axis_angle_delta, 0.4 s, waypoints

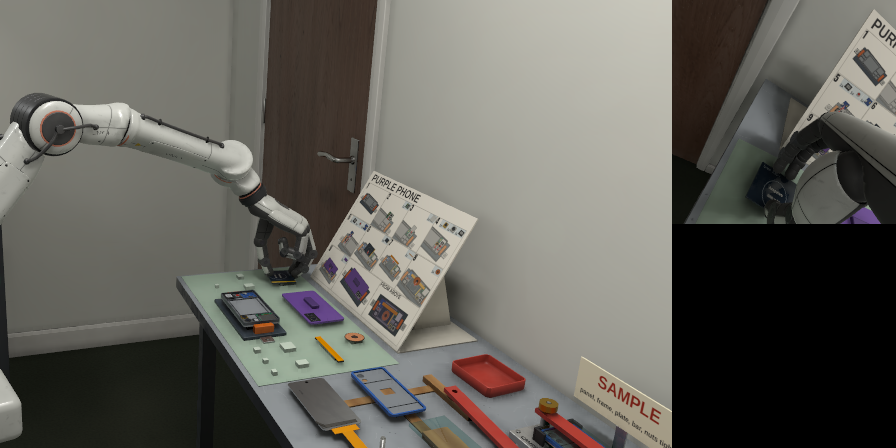R 809 28 812, 0 0 -100, 93 -37 0, 39, tips 21 38 176, 33 97 178, 9 99 178, -14 57 90, -30 56 81. Base. Camera -102 -1286 1395, 61 75 -28, 79 -61 8

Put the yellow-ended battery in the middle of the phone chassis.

position: 0.0 0.0 0.2; rotation: 0.05 0.99 0.14 0.1; gripper: 2.2; thumb: 0.1 0.6 -0.1; index: 0.0 -0.4 -0.1; middle: 0.0 -0.5 -0.1; ring: 0.0 0.1 -0.6; little: 0.0 0.1 -0.5
base: 0.0 0.0 0.0
